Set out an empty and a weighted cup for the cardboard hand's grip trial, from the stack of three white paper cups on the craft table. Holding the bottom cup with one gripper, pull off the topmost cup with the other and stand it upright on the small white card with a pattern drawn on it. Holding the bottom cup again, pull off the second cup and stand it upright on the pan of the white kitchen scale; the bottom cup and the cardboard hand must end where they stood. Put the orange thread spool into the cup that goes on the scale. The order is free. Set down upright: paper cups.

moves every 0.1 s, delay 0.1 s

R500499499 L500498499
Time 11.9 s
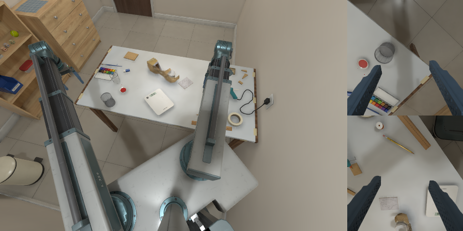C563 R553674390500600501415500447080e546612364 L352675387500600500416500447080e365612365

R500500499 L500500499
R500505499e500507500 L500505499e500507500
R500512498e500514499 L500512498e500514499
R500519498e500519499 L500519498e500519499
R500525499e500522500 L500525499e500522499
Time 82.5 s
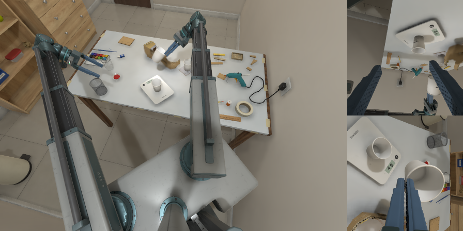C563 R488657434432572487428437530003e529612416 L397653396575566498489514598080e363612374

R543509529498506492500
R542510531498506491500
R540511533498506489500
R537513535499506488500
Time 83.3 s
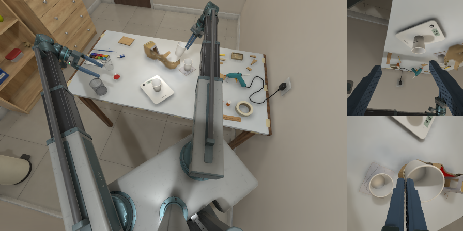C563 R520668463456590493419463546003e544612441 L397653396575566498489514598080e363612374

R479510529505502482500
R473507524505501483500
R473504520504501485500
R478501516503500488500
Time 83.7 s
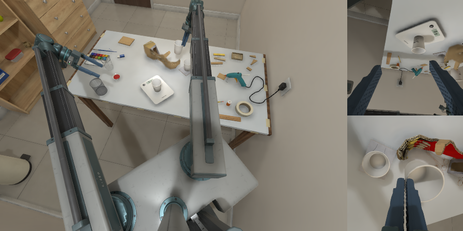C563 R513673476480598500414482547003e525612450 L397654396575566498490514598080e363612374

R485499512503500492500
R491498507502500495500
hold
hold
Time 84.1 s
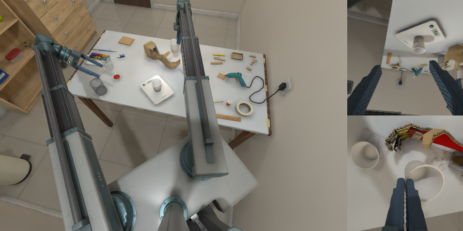C563 R506675482493600504412492547003e511612454 L397654395575566498490514598080e363612374

R500497499
hold
R499499499 L500499499
R500505498e499507501 L500505499e500507501
R500513499e500515501 L500513499e500515501
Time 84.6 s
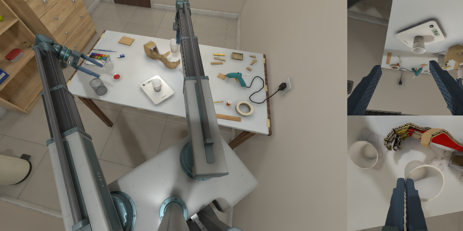C563 R505675482494600504412493547003e511612454 L397653395575566498489514598080e363612374

R500521499e499520501 L500521499e501520500
R500526499e499523501 L500526499e502523500
R500527499e499523501 L500527499e503523500
R500527499e499523501 L500525498e501523500
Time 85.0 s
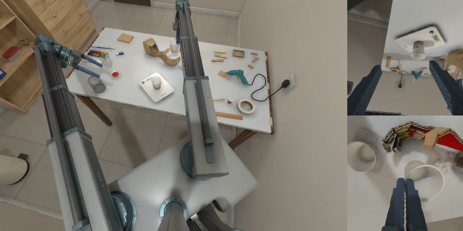C563 R505675482494600504412493547003e511612454 L397654396574567498489514598080e363612374

R500526499e499523501 L500523498e500523500
R500526499e499522501 L500523499e500522500
R500527499e499522501 L500524499e500522501
R500525499e500523501 L500522499e499523501
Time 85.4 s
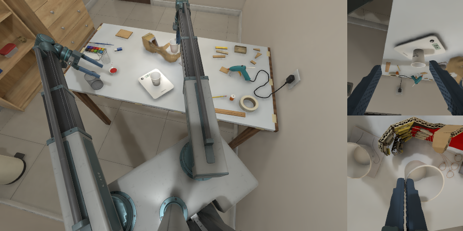C563 R505675482494600504412493547003e511612454 L397654395574567498489514598080e364612374

R500519499e500521500 L500515499e497521501
R500510499e500512500 L500507499e497512501
hold
hold
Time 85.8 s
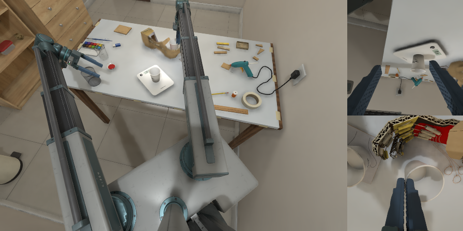C563 R505675482494600504412493547003e511612454 L397653395575566498490515598080e363612374

hold
hold
R496497493
R492497486
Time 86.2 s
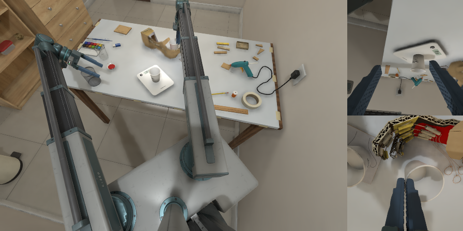C563 R505675482494600504412493547003e511612454 L397653396575566498490514598080e363612374

R489498481
R489498481
R490498484
R493498489
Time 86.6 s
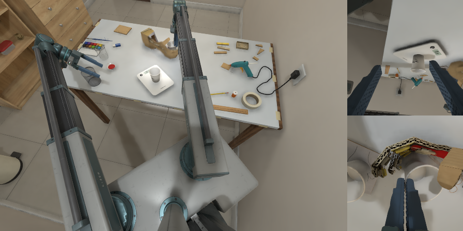C563 R501675475494600504412493547003e507612447 L397654396575566498489514598080e363612374

R496498494
R499498497
hold
hold
hold
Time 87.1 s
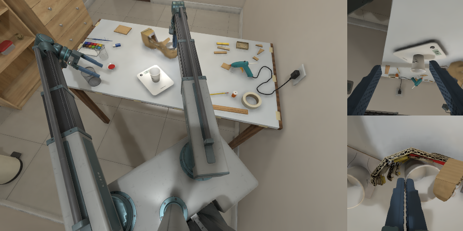C563 R499675473494600504412493547003e506612445 L397654396575566498489514598080e363612374

R500501499e499503501 L500501499e499503500
R500505499e499507501 L500504499e499507500
R500505499e499507501 L500505499e499507500
hold
hold
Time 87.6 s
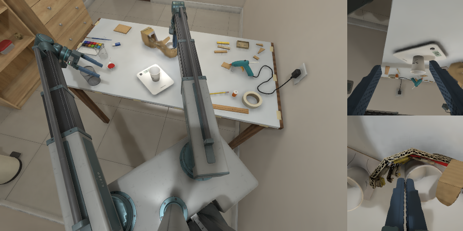C563 R499675473494600504412493547003e506612445 L397653396575566498489514598080e363612374

hold
R500498499500500500512
hold
hold
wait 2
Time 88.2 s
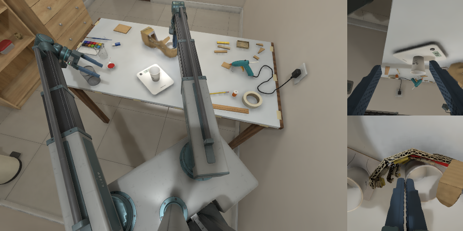C563 R499675473494600504412493547007e506612445 L397654396575566498489514598080e363612374

hold
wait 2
R500496499 L500496499
R500490499e499493501 L500490499e499493501
R500483499e499485501 L500482499e499485500
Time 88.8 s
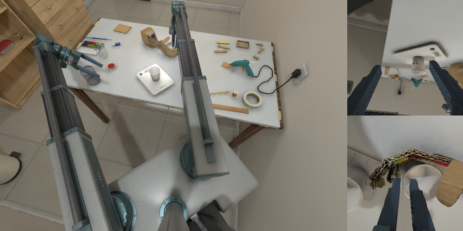C563 R499675473494600504412493547015e506612445 L397654396575566498489514598080e363612374

R500477499e499480501 L500477499e499480500
R500478499e499481501 L500479499e499481500
R500485499e499488501 L500486499e500488500
hold
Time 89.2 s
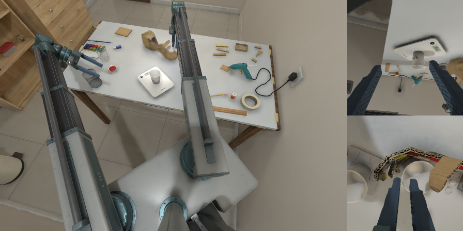C563 R499674473494600504412493547015e506612445 L397653396575566498489514598080e363612374

hold
R500499500
hold
hold
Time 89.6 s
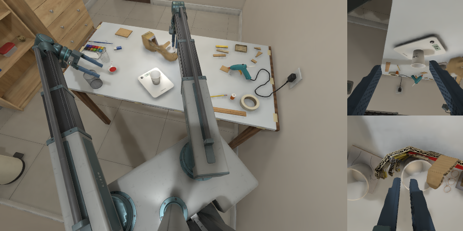C563 R499675473494600504412493547015e506612445 L397654396575566498489514598080e363612374

R504498505
R508498512
R514498516
R519498513
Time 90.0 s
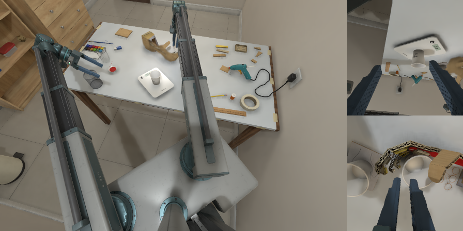C563 R501675476494600504412493547015e507612447 L397654396575566498489514598080e363612374

R524498498
R528498481500500499540
R531498467500500499540
R533498461500500499540
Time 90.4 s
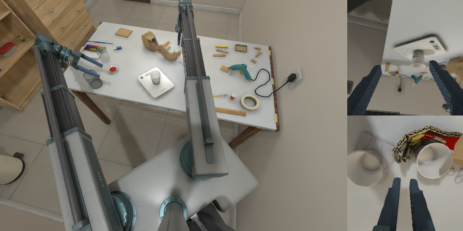C563 R511675476494600504412493547015e515612447 L397654396575566498489514598080e363612374

R533498460500500499540
R533498461499500499540
R533498461499500499536
R534498460
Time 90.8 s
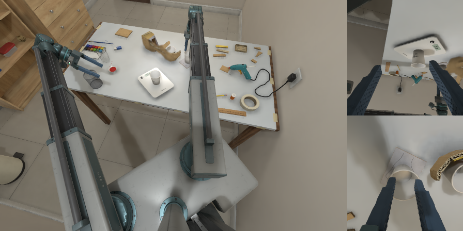C563 R525675460495600503412494547039e527612432 L397654396575566498489514598080e363612374

R533498459
R533498460
R533498461499500499500
R533499461
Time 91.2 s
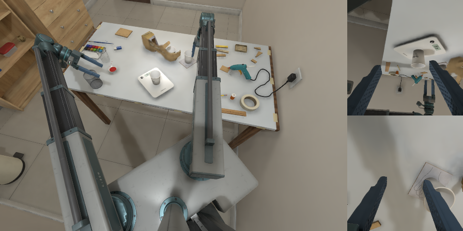C563 R539675443496600503412495547060e539612415 L397653396575566498489514598080e363612374

R533499461499500499500
R533499460
R533499460500500499500
R533499460500500499500
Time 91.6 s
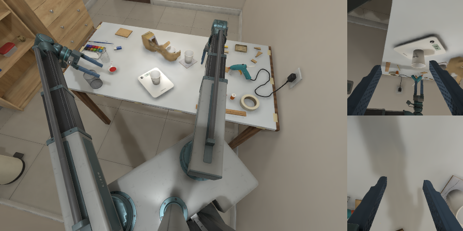C563 R553675426497600502412496547060e550612400 L397653396575566498489514598080e363612374

R533499461499500499500
R533499460499500499500
R532499461
R533499460500500499500
